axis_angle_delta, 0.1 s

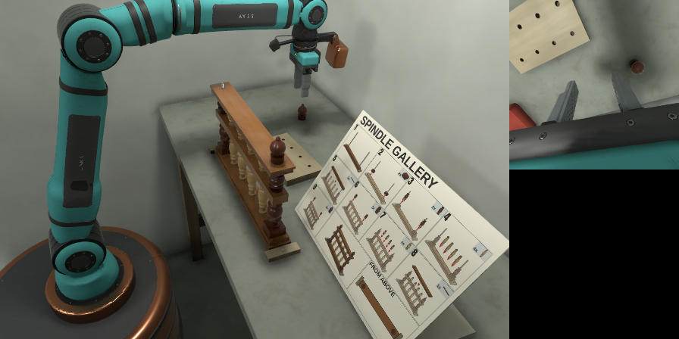R 756 190 169, -1 -1 -100, -7 100 -1, 49. Camera 413 -864 718, 15 78 -61, 98 -19 0

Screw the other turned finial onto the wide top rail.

position: 2.9 6.8 -4.3; rotation: 0.02 0.00 1.00 24.0
